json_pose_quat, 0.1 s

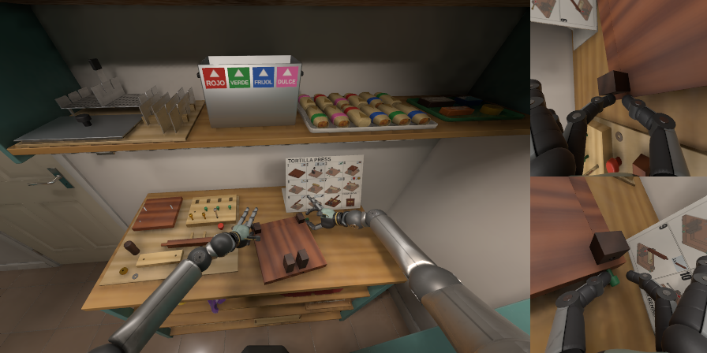R 676 -221 48, 47 66 -59, 85 -14 52, 22, tips 0 -20 145, 23 103 129, 0 19 146, -23 102 130. L 588 62 67, 64 -37 -67, -70 5 -71, 8, tips 0 14 145, 23 -102 129, 0 -12 146, -23 -99 133. Base. Head 0 41. Camera 137 -1 797, 75 0 -66, 0 -100 0
{"right": {"position": [0.676, -0.221, 0.048], "rotation": [0.061, -0.605, -0.654, -0.451], "gripper": 0.022, "thumb": [0.000, -0.020, 0.145], "index": [0.023, 0.103, 0.129], "middle": [0.000, 0.019, 0.146], "ring": [-0.023, 0.102, 0.130]}, "left": {"position": [0.588, 0.062, 0.067], "rotation": [0.147, -0.573, 0.711, -0.380], "gripper": 0.008, "thumb": [0.000, 0.014, 0.145], "index": [0.023, -0.102, 0.129], "middle": [0.000, -0.012, 0.146], "ring": [-0.023, -0.099, 0.133]}, "base": [0.000, 0.000, 0.000], "head": [-0.001, 0.717]}

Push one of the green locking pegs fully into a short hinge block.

{"right": {"position": [0.678, -0.208, 0.046], "rotation": [0.066, -0.604, -0.651, -0.455], "gripper": 0.031, "thumb": [0.000, -0.030, 0.147], "ring": [-0.023, 0.103, 0.128]}, "left": {"position": [0.589, 0.054, 0.066], "rotation": [0.142, -0.568, 0.714, -0.383], "gripper": 0.021, "index": [0.023, -0.103, 0.129], "middle": [0.000, -0.024, 0.150], "ring": [-0.023, -0.104, 0.128]}, "base": [0.000, 0.000, -0.001]}
